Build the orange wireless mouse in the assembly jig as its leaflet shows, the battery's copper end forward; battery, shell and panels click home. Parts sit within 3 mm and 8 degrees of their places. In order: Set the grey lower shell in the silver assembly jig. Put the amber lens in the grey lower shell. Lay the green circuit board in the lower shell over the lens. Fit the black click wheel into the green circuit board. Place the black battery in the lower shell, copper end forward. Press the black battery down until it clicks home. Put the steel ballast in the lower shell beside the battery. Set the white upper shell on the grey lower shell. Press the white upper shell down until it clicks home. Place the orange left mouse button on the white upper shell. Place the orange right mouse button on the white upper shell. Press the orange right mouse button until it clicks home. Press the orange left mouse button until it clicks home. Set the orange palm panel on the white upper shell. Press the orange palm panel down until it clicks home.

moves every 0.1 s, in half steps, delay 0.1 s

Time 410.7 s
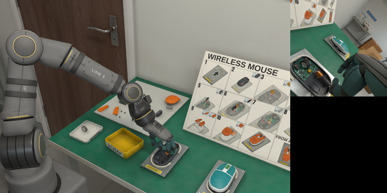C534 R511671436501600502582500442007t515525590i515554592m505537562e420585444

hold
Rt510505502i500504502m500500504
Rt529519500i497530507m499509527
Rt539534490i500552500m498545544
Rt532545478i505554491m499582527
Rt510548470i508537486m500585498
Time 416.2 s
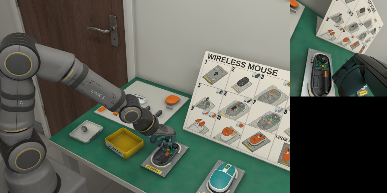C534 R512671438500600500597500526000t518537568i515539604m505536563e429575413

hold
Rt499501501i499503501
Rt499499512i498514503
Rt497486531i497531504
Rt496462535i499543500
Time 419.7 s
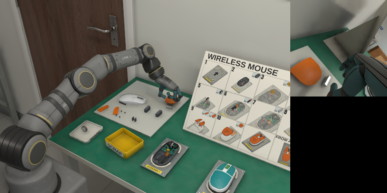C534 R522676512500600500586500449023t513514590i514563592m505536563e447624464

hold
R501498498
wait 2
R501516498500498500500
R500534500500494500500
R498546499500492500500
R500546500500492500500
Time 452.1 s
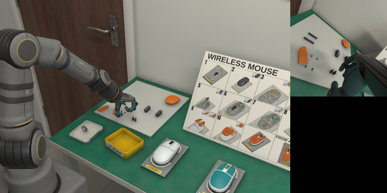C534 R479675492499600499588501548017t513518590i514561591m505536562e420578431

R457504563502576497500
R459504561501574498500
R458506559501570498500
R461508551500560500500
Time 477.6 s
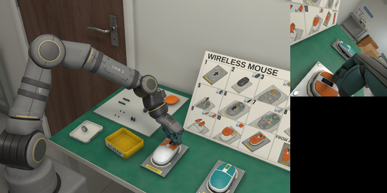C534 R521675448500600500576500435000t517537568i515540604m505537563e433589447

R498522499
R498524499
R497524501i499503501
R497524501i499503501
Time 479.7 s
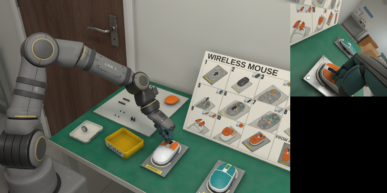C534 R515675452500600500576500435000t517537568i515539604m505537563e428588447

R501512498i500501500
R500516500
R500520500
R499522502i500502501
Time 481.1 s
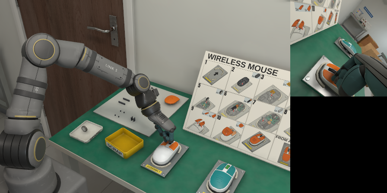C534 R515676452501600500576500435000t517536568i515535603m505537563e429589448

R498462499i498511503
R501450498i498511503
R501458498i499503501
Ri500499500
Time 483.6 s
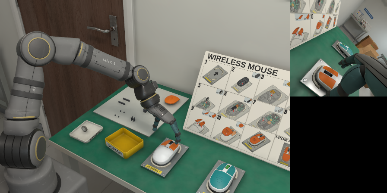C534 R515669454500600500580500440076t513497604i517585605m504586605e427585444

R513504581500436500500t500501500i500498500m500499500
R513504588500430500500t500506501i500497501m500499500
R515504592500428500500t500501500i500499500m500498500
R514502594500426500500t500503500i500497500m500498500
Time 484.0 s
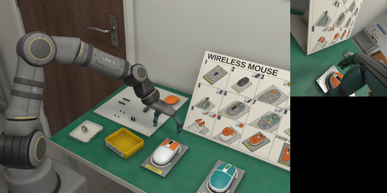C534 R516669464500600499593500463071t513499605i517582605m504584605e428585443

R516502595502426501500t500503500i500496500m500498500
R517502596503426499500t500498500i500501500m500498500
R517502600503426499500
R518502606501426498500i500502500
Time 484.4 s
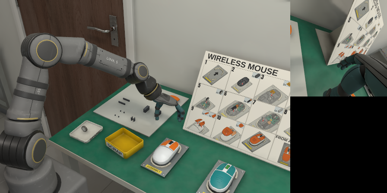C534 R518670478499600499600501500066t513502605i517579606m504582605e432585442

R517502615502424497500
R518504623502424497500
R521504630502424497500
R520504634502426497500
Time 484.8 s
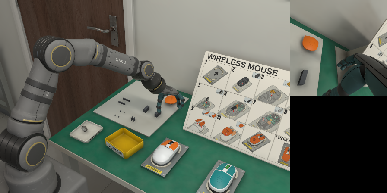C534 R520671494501600499593500538070t513498605i517581606m504581605e441588441

R521504630504430498500
R519504622505436496500
R518504599506446499500
R513502577506458499500
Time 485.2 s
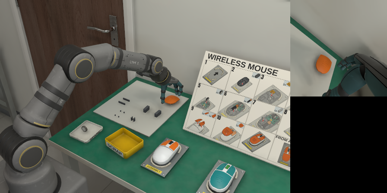C534 R523671514502600500573498569070t513498605i517581606m504581605e453597442

R509502547
R505500525503486499500
hold
hold
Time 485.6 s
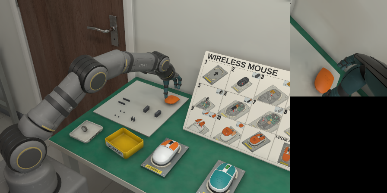C534 R525671524503600503559496581070t513498605i517581606m504581605e460605444

hold
hold
R499520502
R499536502
R499548502
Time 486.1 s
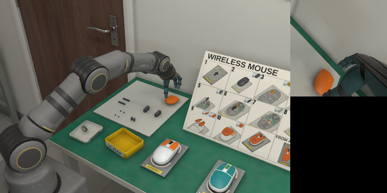C534 R525672524503600503559496581070t513498605i517581606m504581605e460606444

R499548502
R500544500
R500538500
R500526500
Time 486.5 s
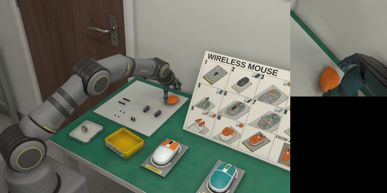C534 R525679525503600503559496581070t513498605i517581606m504581605e461608445

hold
hold
Rt500502500i500498500m500497500
Rt500504500i500496500m500495500
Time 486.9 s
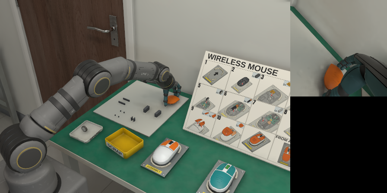C534 R525682525503600503559496581070t513498605i517581606m504581605e462610445

Rm500495500
Rt500503500i500497500m500495500
Rt500503500i500496500m500495500
Rt500503500m500495500
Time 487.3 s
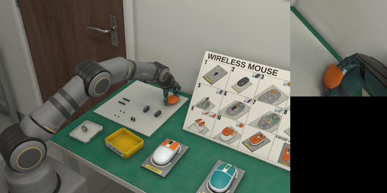C534 R525682525503600503559496581060t513502605i517577606m504575605e462610445

Rt500503500i500496500m500495500
Rt500499500i500496500m499500500
Rm500501500
Ri500496500
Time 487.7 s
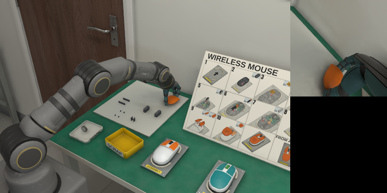C534 R525682525503600503559496581057t513503605i517572606m503572605e462610445

Rt500503500i501500500m500499500
Rt500507500i500499500m500497500
hold
Ri500498500
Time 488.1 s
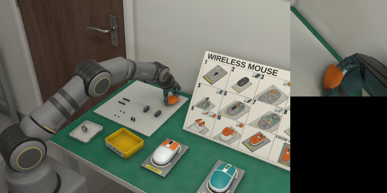C534 R525682525503600503559496581055t513504605i518572606m503572605e462610445

Ri500496500m500497500
hold
hold
R501480498i500497500
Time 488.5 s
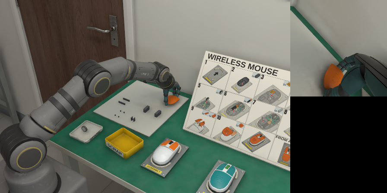C534 R525682525503600503559496581055t513504605i518571606m503572605e462610445

R501460498
R499438494
R497430486
R492438461503498499500
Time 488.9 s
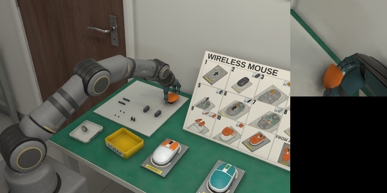C534 R525678524503600503559496581055t513504605i518571606m503571605e461608445

R490450433504498498500
R483468400505498496500
R479480377505498496500
R475490362506498494500
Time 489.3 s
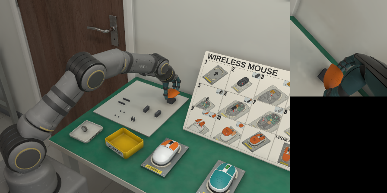C534 R523669515504600505558494581055t513504605i518571606m503571605e458596434

R473494354506498494500
R473498351506498494500
R473498351506498494500
R474498352506498494500
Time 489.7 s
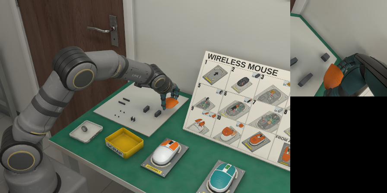C534 R520668494507599509557489581055t513504605i518571606m503571605e455587416

R474496352508498496500
R475496351508498496500
R475496351508498496500
R475494351508496496500
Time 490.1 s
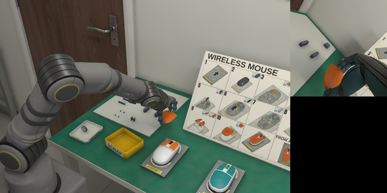C534 R516669472510599512556484581055t513504605i518571606m503571605e450585395

R476494353508496496500
R476496361506498494500
R479500375506498494500
R484510402
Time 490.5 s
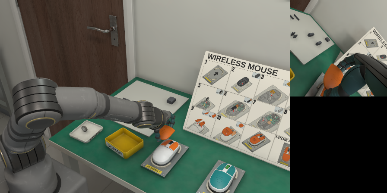C534 R513668453511598516554480582055t513504605i518571606m503571605e444587380

R490520433
R494520462
R498514482
hold
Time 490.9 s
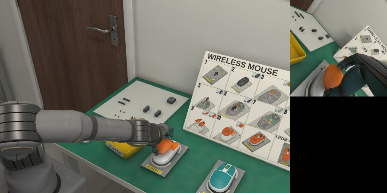C534 R511670440513597518553478582055t513504605i518571606m503571605e438592369

hold
hold
hold
R502508501499498497500
R501516503498496496500t501506500
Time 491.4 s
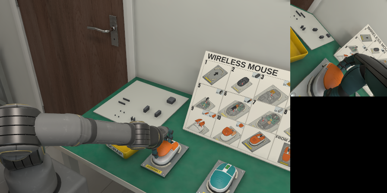C534 R511671439513598518553478582055t513504605i518571606m503571605e438592368

R501520503498494496500
R501520503
R501516503
R502514501
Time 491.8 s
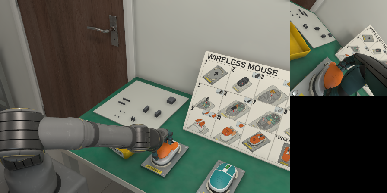C534 R511674439514597517551478583054t514504605i518571606m503571605e440593367

R502510501
hold
hold
hold
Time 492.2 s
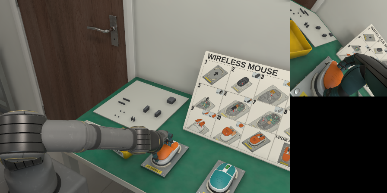C534 R511675439514597517551478583055t514504605i518571606m503571605e441594367

hold
Rt500503500i500499500m500499500
Rt500501500i500499500m500499500
Rt500499500i500501500m500501500
Rt500498500i500502500m500502500
Rt500498500i500503500m500503500
Rt500497500i500503500m500503500
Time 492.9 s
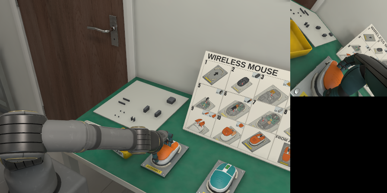C534 R511675439514597517551478583058t514502604i518573606m503573605e441594367

Rt500499500i500503500m500504500
hold
R500492500t499501500i500502500
R500478500
R500466500
